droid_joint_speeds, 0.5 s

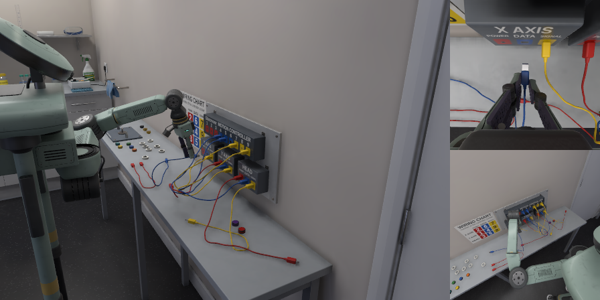R joints -86 99 69 106 82 94 152, 670 249 143, 25 3 -97, 9 -100 0, 14. Torso joints 597. Base. Camera 212 -1123 678, 39 86 -34, 91 -41 1

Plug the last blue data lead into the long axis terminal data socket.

[0.08, 0.01, 0.04, -0.10, 0.03, -0.01, 0.03, 1.00, 0.000, 0.000, 0.000, 0.000]
